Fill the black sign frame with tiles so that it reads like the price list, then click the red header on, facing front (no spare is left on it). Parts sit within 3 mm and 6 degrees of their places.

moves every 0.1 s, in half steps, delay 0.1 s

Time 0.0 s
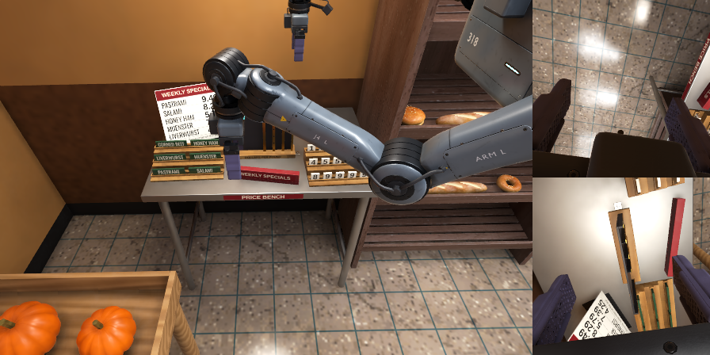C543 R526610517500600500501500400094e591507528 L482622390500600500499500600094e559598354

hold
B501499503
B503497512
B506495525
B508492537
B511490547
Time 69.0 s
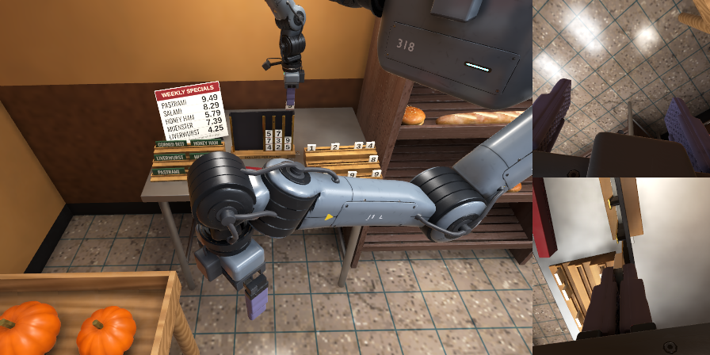C543 R521656517500600500500500600007e483525497 L487622312500600500435500576094e569598334

R498502501
hold
hold
R500514500
R500526500
R501524502
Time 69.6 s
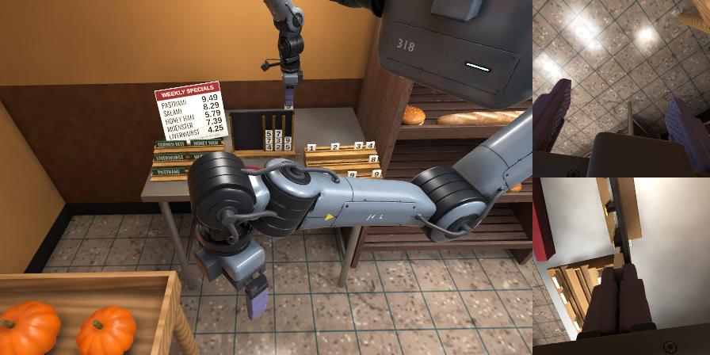C543 R520658517500600500500500600007e483526498 L487622312500600500435500576094e569598334

R502520503
R501520502
R500520500500500500515
R500512500
R500504500
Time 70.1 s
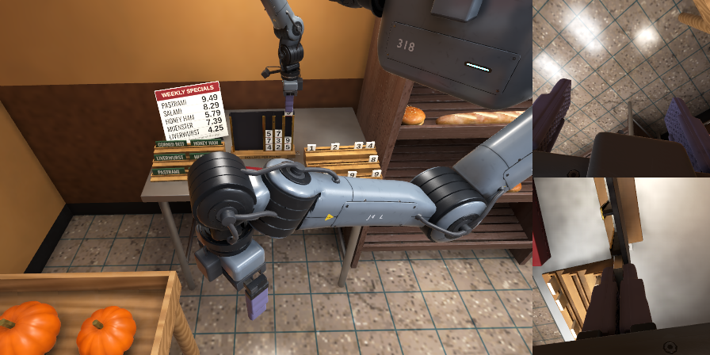C543 R520665518500600500500500600007e485530501 L487622312500600500435500576094e569598334

hold
hold
hold
R501498497
R509484484
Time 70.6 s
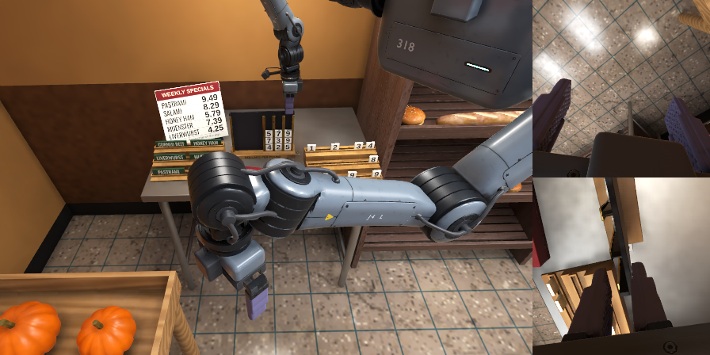C543 R520665518500600500500500600022e486530501 L487622312500600500435500576094e569598334

R519474468
R530494445500498500500
R542524427
R547544419500498500500
R543552422
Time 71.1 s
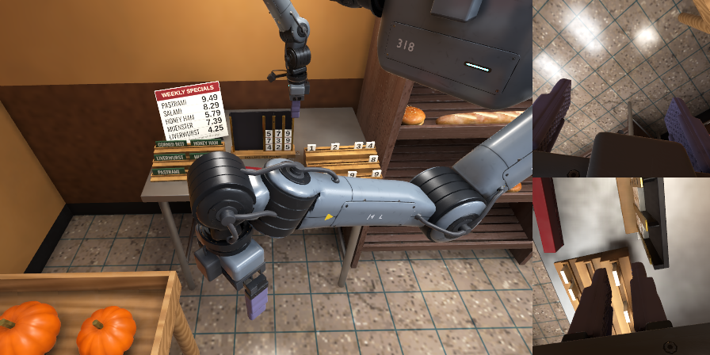C543 R527664506500600500499500600022e486531502 L487622312500600500435500576094e569598334

R541558426500498500500
R541562428500496500500
R537566431
R535570437
R532576444500498500500
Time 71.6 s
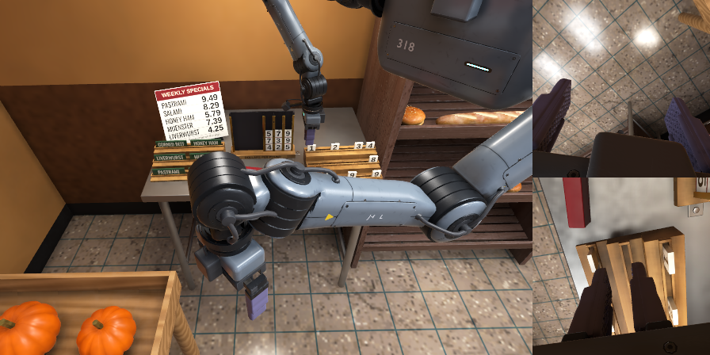C543 R538681485500600500497500600022e498550512 L487622312500600500435500576094e569598334

R526580450
R519574468
R508560483
R503534493
hold
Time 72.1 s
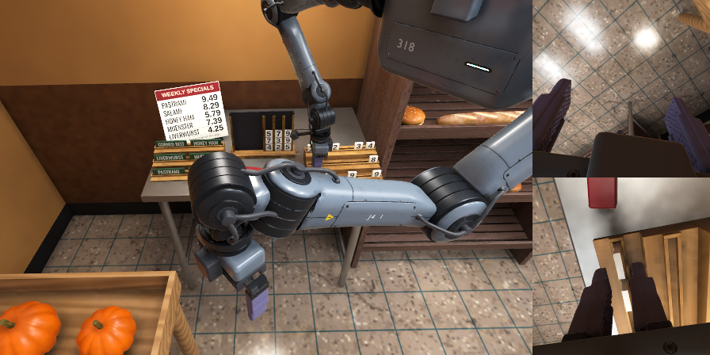C543 R544701474499600500496500600022e511572513 L487622312500600500435500576094e569598334

hold
hold
R500500500
hold
R498500501
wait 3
R499514498
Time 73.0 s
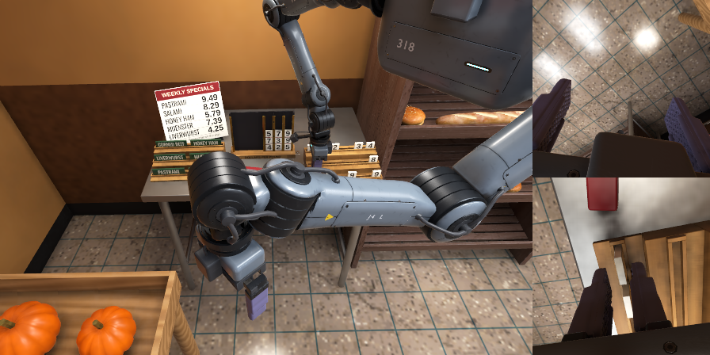C543 R544703474500600500496500600022e512573513 L487622312500600500435500576094e569598334

R499528498
R499528498
R500520500
R501510502e511506502
R501504502
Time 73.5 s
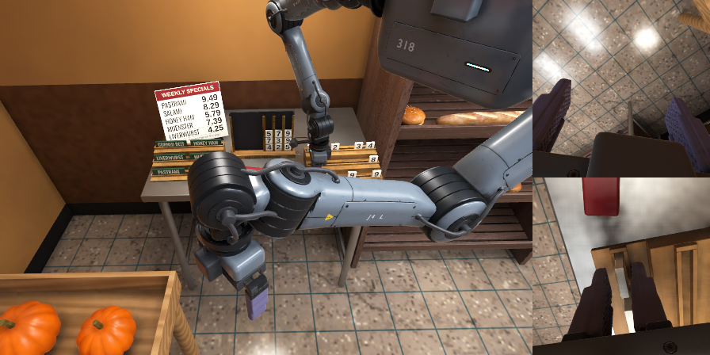C543 R544708474499600500496500600022e514577512 L487622312500600500435500576094e569598334

hold
R499500498500500500478
hold
hold
hold
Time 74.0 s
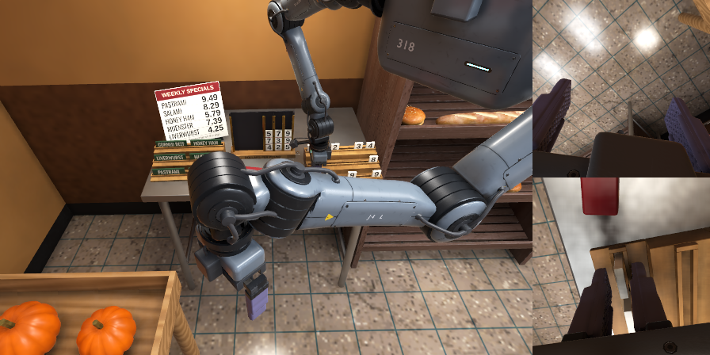C543 R544709474500600500496500600022e515577512 L487622312500600500435500576094e569598334

hold
hold
R500494500
R500468500
R496438505
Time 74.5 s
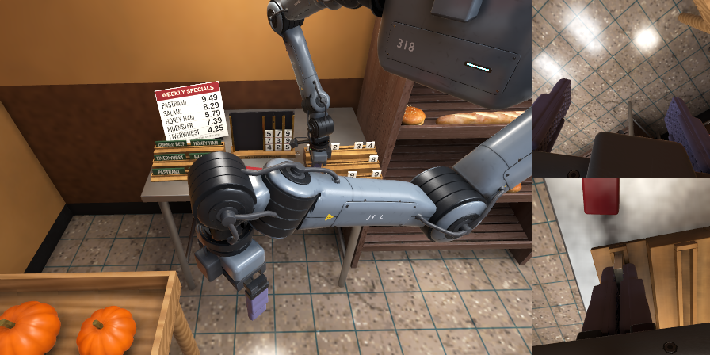C543 R544707474500600500496500600007e515577512 L487622312500600500435500576094e569598334

R480422521
R463418535
R451422548
R444428556499502498500
R441430560
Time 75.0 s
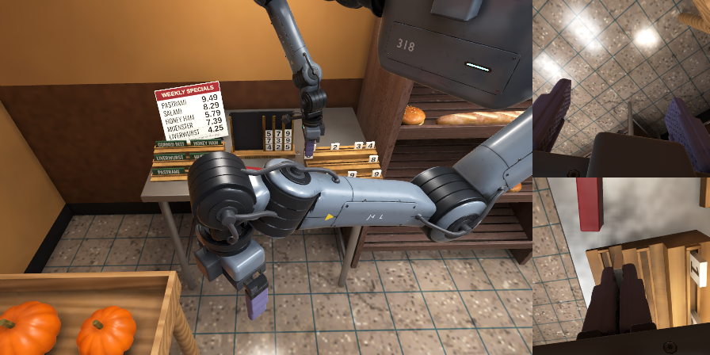C543 R536686482500600500496500600007e501557513 L487622312500600500435500576094e569598334

R439432559500502500500
R439434559
R440434561500502500500
R437436563
R435440564500502500500
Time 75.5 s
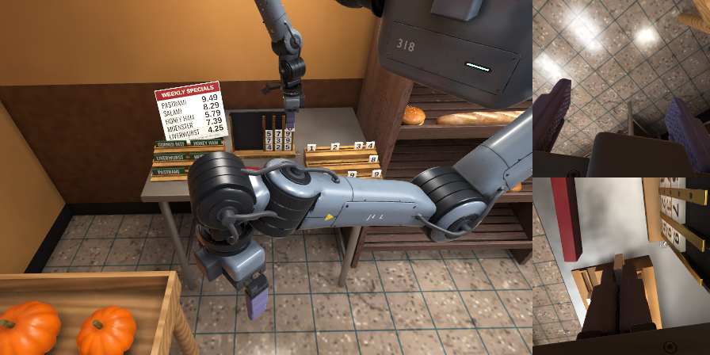C543 R519667499500600500498500600007e486531501 L487622312500600500435500576094e569598334

R435444564
R437452563500502500500
R447480553
R461506539
R482510520
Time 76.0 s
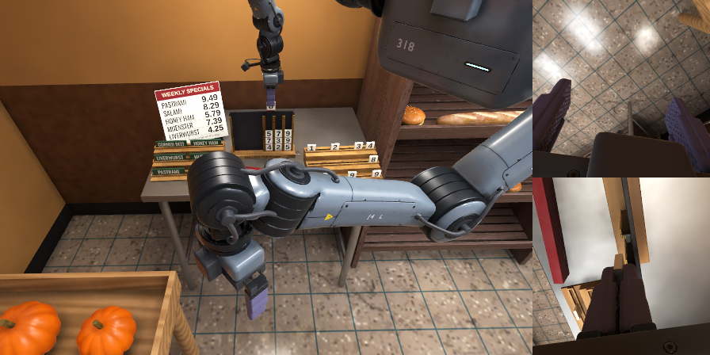C543 R502656516501600500500500600007e481518492 L487622312500600500435500576094e569598334

R495504506
hold
hold
R502512499
R502524499
R500526500
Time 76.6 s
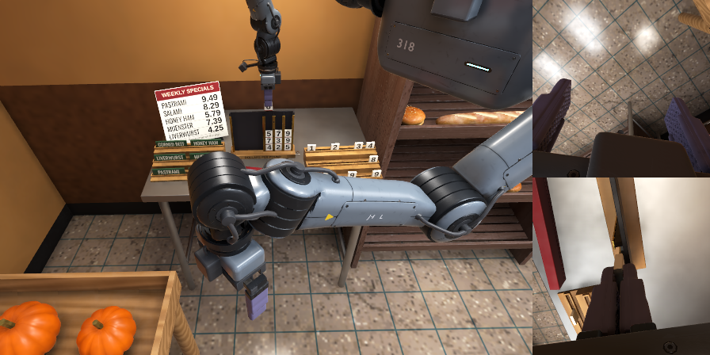C543 R501658517500600500500500600007e481519493 L487622312500600500435500576094e569598334

R499520503
R501520502
R500520500501500502515
R500514500
R500504500
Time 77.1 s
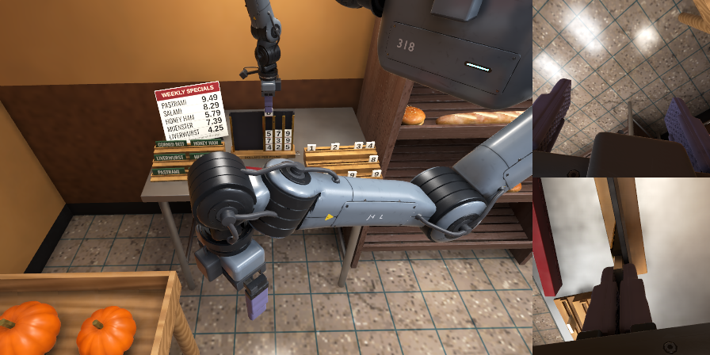C543 R501664517500600500500500600007e483524497 L487622312500600500435500576094e569598334

hold
hold
hold
R504498499
R519482496
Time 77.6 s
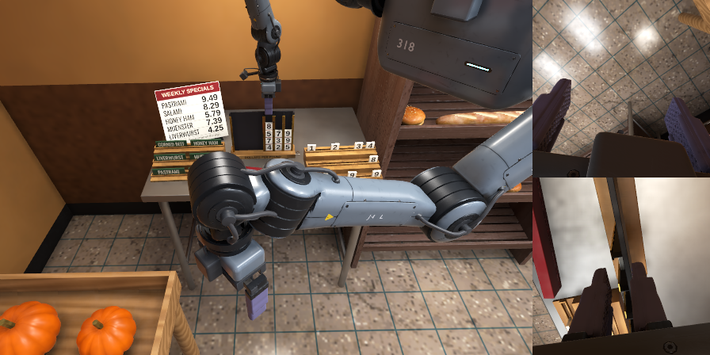C543 R501665517500600500500500600022e483525497 L487622312500600500435500576094e569598334

R540468492
R569474487
R592488483499498498500
R603500480
R602506479500498500500
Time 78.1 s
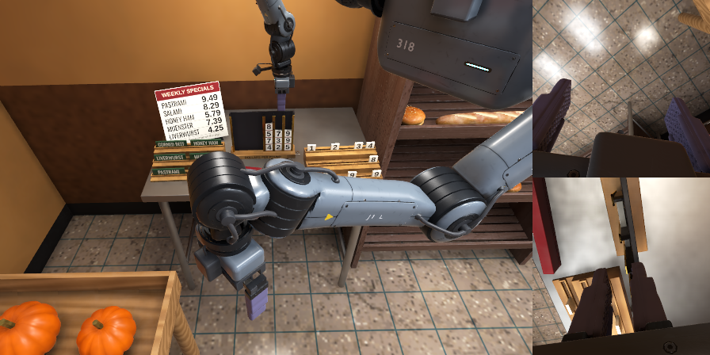C543 R516660514500600500499500600022e483524497 L487622312500600500435500576094e569598334

R602512479
R600520480
R597528479500498500500
R596536480
R590548482498498501500
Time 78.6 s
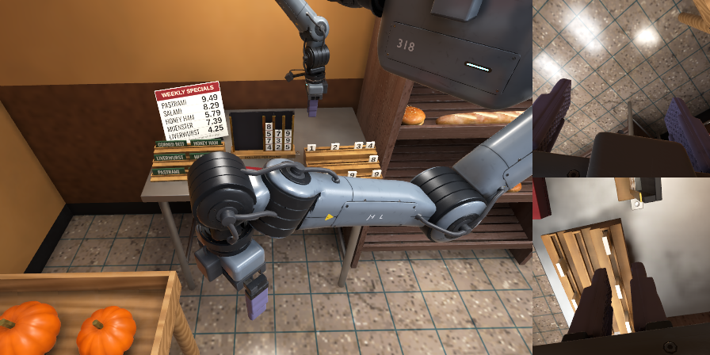C543 R544664509500600500497500600022e492539508 L487622312500600500435500576094e569598334

R584558484
R570570486500498500500
R553580488
R532578493
R514564495
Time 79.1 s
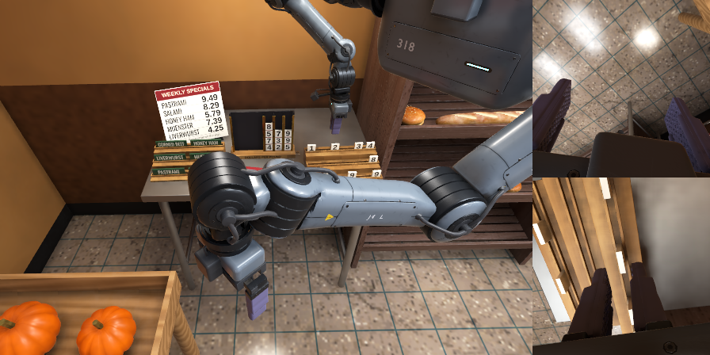C543 R565682504500600500496500600022e511560517 L487622312500600500435500576094e569598334

R502534499
R498510501
hold
hold
R500512500
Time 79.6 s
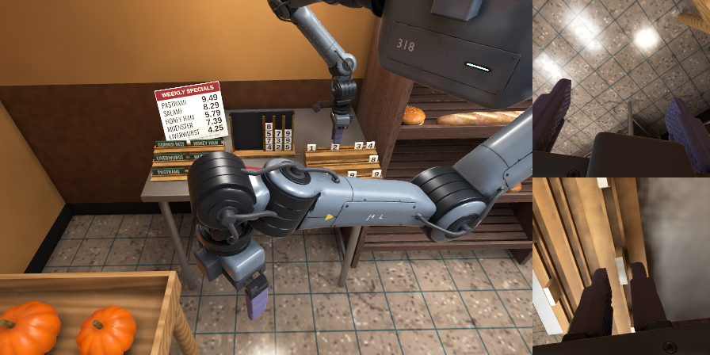C543 R566691504500600500496500600022e516566517 L487622312500600500435500576094e569598334

R500526500
R500528500
R500522500
hold
R500502500
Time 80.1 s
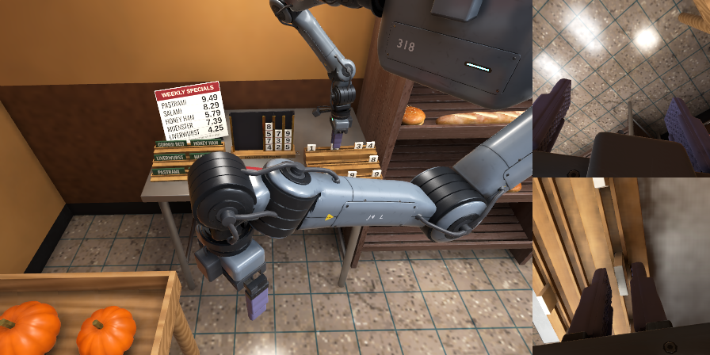C543 R567696504500600500496500600022e518570517 L487622312500600500435500576094e569598334

R498500501502500499478
hold
R500500500
hold
hold
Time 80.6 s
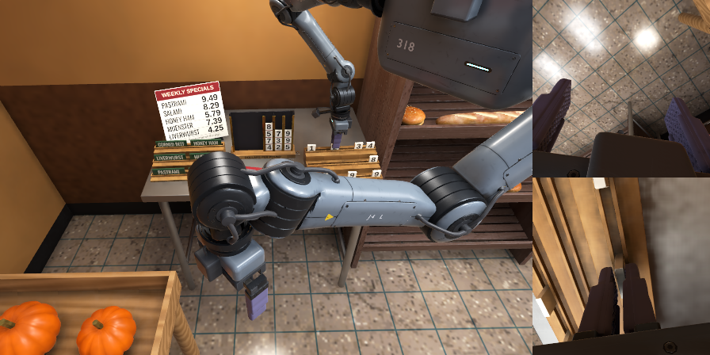C543 R566697504500600500496500600007e518570517 L487622312500600500435500576094e569598334

hold
R500494500
R500470500
R497442502
R483422504
R468412507
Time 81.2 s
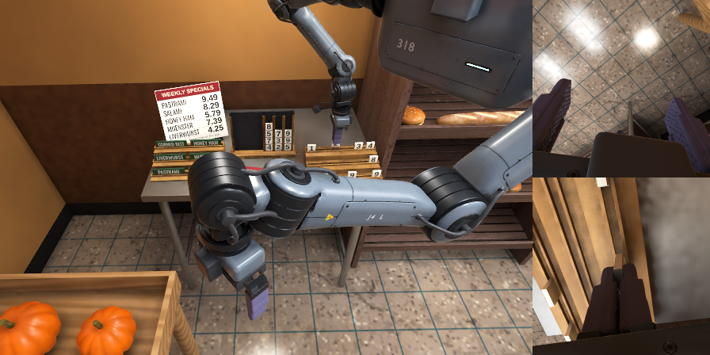C543 R566690504501600500496500600007e515565517 L487622312500600500435500576094e569598334

R447416512
R431426516498502501500
R422434517
R420438518500502500500
R416442519500502500500
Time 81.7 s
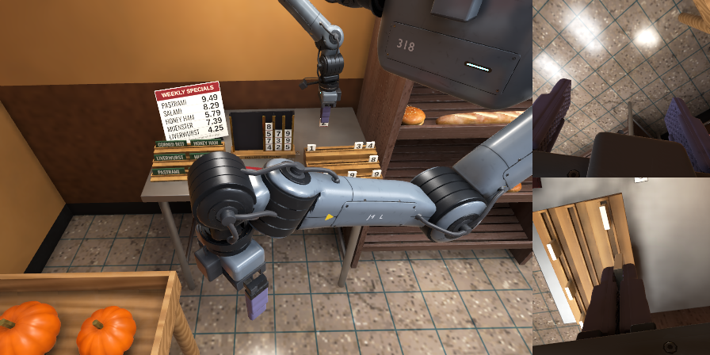C543 R551668508500600500497500600007e497545512 L487622312500600500435500576094e569598334

R413448518500502500500
R410452521500502500500
R408458522
R405470521500502500500e467448445
R407486520
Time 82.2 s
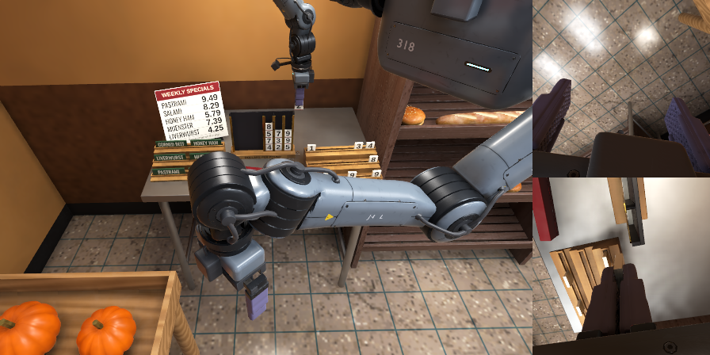C543 R526653513500600500499500600007e483524497 L487622312500600500435500576094e569598334

R434516516
R461538510
R486530505
R496510501
hold
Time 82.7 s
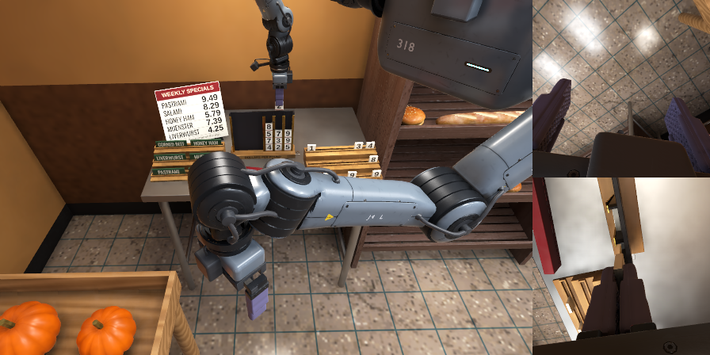C543 R511657517500600500500500600007e481522494 L487622312500600500435500576094e569598334

hold
hold
hold
R499512503
R499524503
R499524503
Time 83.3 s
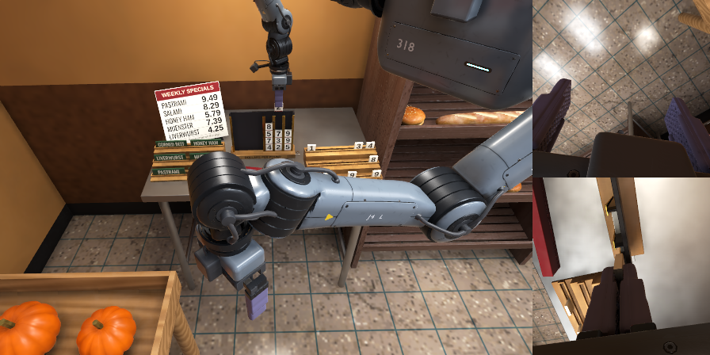C543 R511659517500600500499500600007e481523494 L487622312500600500435500576094e569598334

R499520503
R499520503
R501520502500500500515
R500514500
hold
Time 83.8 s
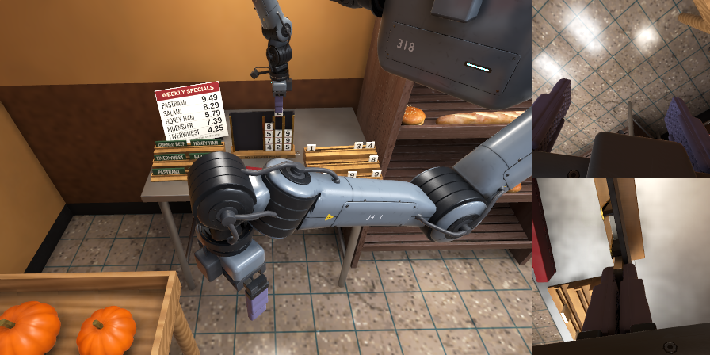C543 R511665518500600500499500600007e483527498 L487622312500600500435500576094e569598334

hold
hold
hold
R503496501
R514476493
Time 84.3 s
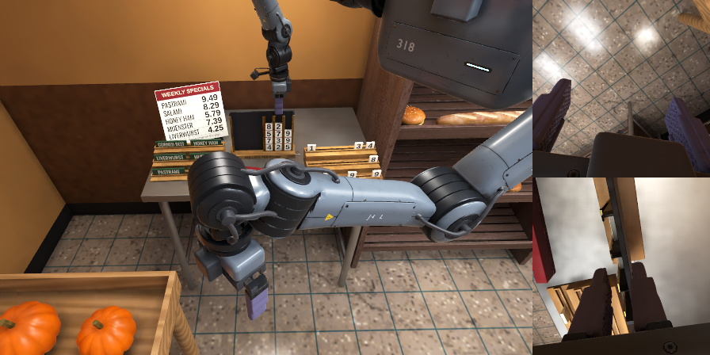C543 R511665518500600500499500600022e484527498 L487622312500600500435500576094e569598334

R529460482
R557478466
R581504452
R591524445
R585534447500498500500
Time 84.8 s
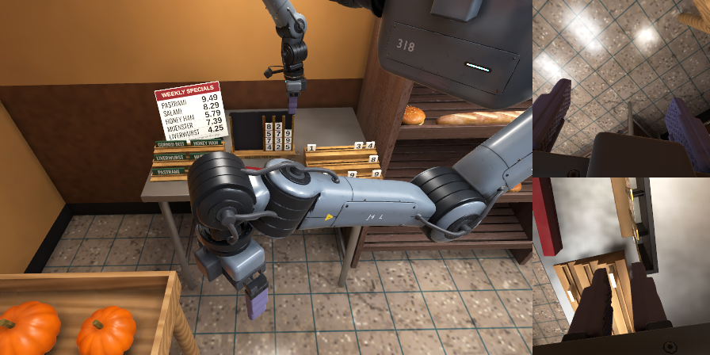C543 R525661509500600500499500600022e484527498 L487622312500600500435500576094e569598334

R584540449
R584542449498498501500
R581546449
R581550452500498500500
R578552451
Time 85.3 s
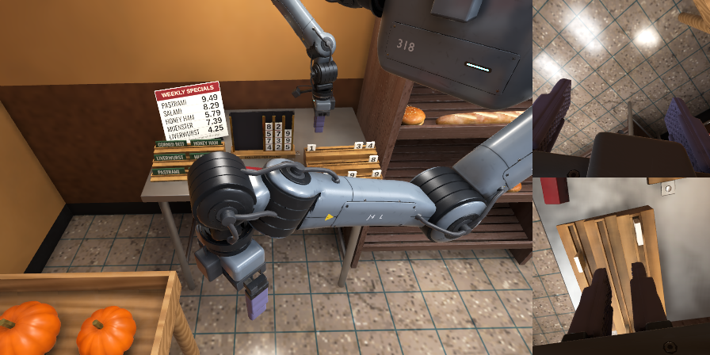C543 R548673495500600500498500600022e496546511 L487622312500600500435500576094e569598334

R579552453
R578556454500498500500
R576560455
R571564456
R565566460
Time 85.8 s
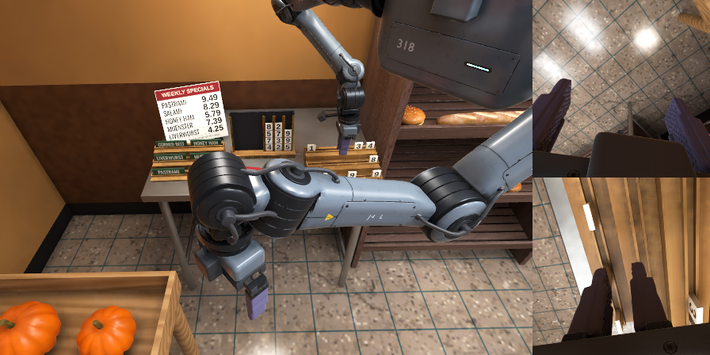C543 R570689482500600500496500600022e519569518 L487622312500600500435500576094e569598334

R547564470
R531556481
R512532492
hold
R499500503
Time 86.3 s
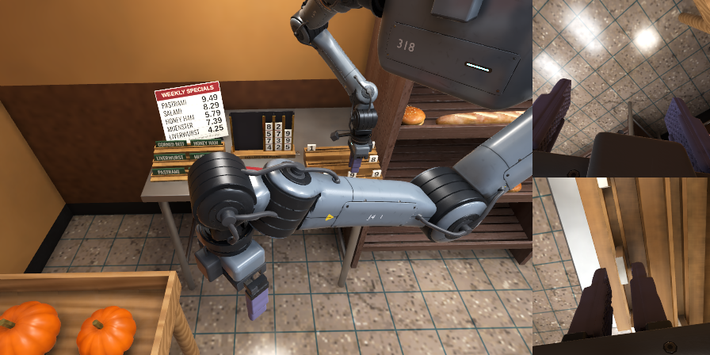C543 R580703475500600500496500600022e533584514 L487622312500600500435500576094e569598334

hold
R502502499
R500512500
R501526502
R501528502
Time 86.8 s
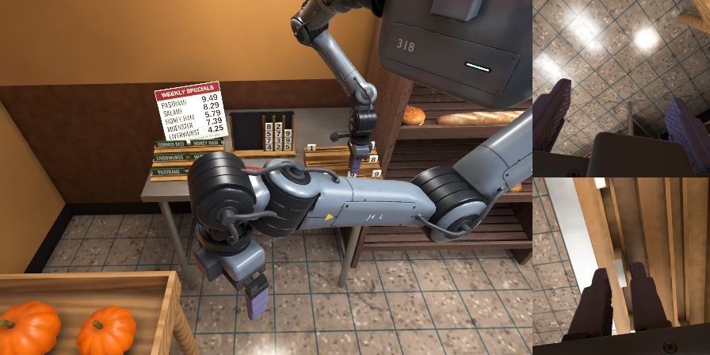C543 R580705476500600500496500600022e534585514 L487622312500600500435500576094e569598334

R500522500
R499512498
hold
hold
R500498500500498500478
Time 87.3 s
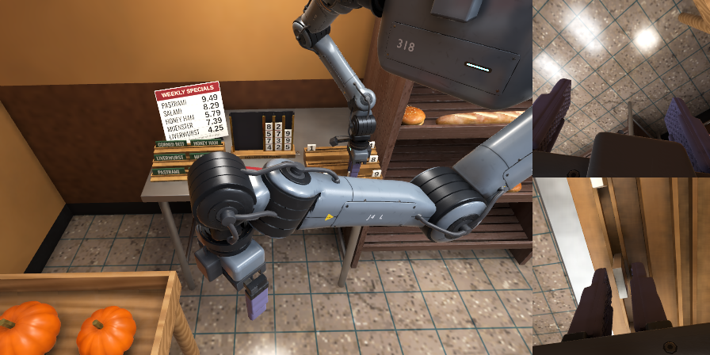C543 R580709476500600500496500600022e535587513 L487622312500600500435500576094e569598334

hold
hold
hold
hold
hold
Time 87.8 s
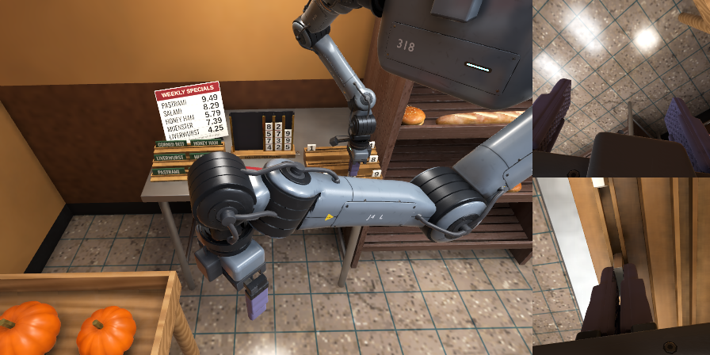C543 R580709476500600500495500600007e535587513 L487622312500600500435500576094e569598334

R500496500
R500470500
R498440504
R477426516
R457424529500502500500
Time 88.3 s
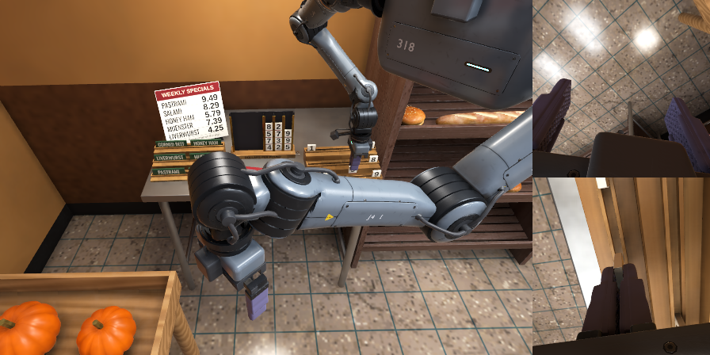C543 R579699476500600500495500600007e533584515 L487622312500600500435500576094e569598334

R441428541
R432434546
R429440549
R427440550500502500500
R427440550
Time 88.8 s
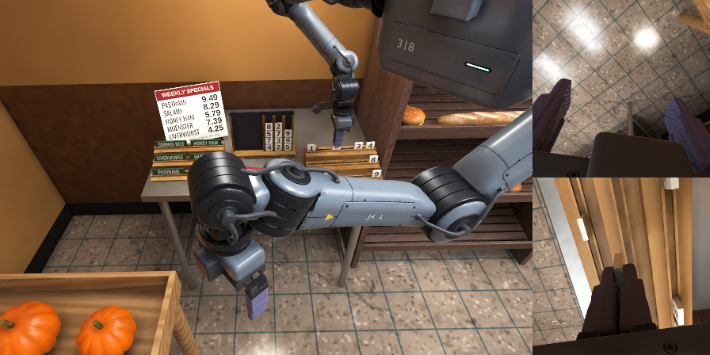C543 R562680488500600500497500600007e513563517 L487622312500600500435500576094e569598334

R427442550500502500500
R427444550
R426446551500502500500
R424448552
R424450552
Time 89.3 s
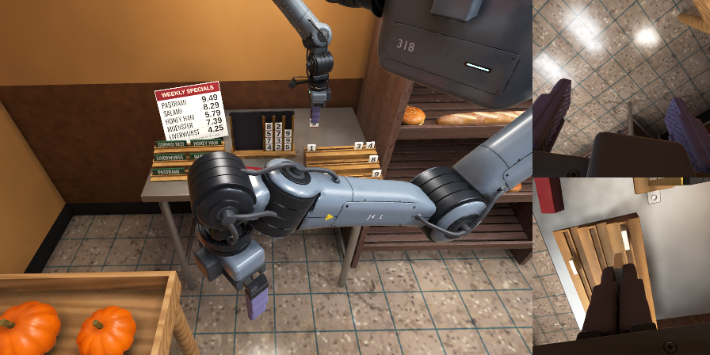C543 R541664503500600500499500600007e492540508 L487622312500600500435500576094e569598334

R423454553500502500500
R424462552e472442459
R438486545e488466479
R457510532e502490499
R479512515e501500502
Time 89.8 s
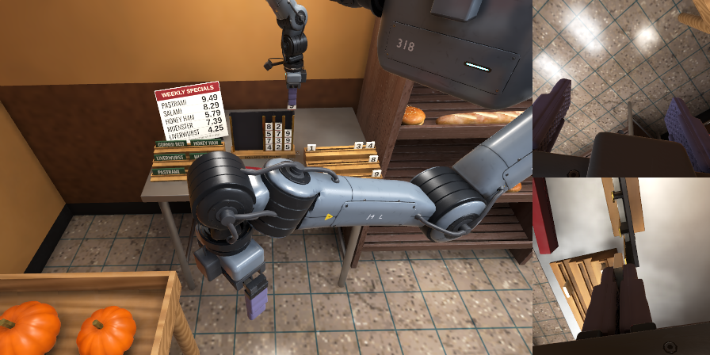C543 R522656516500600500500500600007e483525497 L487622312500600500435500576094e569598334

R493504505
hold
hold
R502514499
R502526499
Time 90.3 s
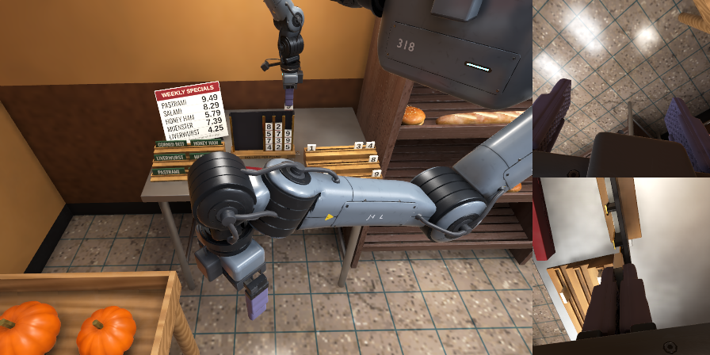C543 R520657517500600500500500600007e483525497 L487622312500600500435500576094e569598334

R501524502
R499518503
R501520502
R503522501500500500515
R500514500
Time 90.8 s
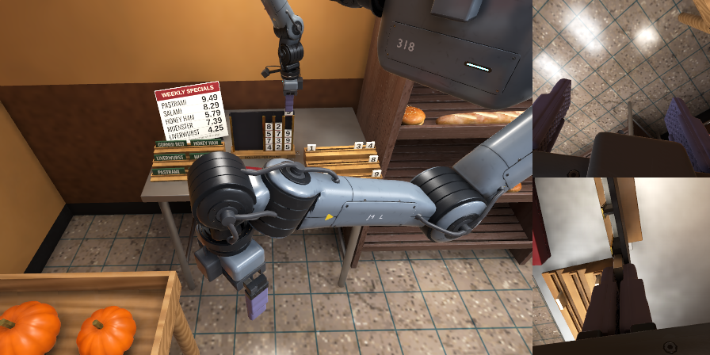C543 R520664518500600500500500600007e485529501 L487622312500600500435500576094e569598334

hold
hold
hold
hold
R503496498
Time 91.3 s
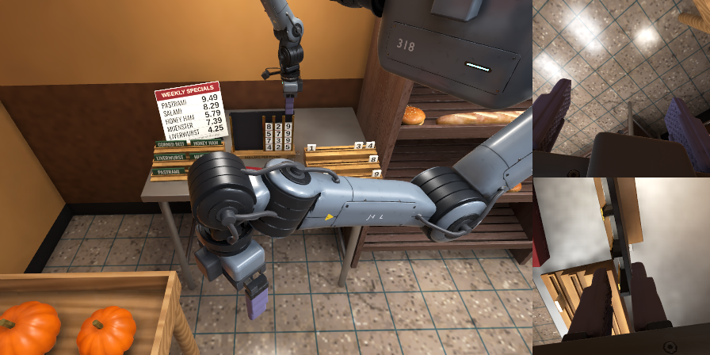C543 R520665518500600500500500600022e486530501 L487622312500600500435500576094e569598334

R514484485
R528474466
R545494445
R559524430500498500500
R566544423
